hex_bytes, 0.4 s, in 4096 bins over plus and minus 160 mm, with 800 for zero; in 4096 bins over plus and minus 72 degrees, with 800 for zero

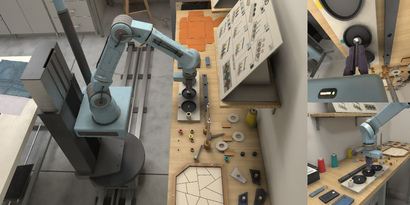R 75 1095 995, 0 100 0, 99 0 -17, 7. Base. Camera 1169, -8 77 64, 100 10 0

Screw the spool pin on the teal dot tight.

7DB7F780E801806D5FFFF800800800
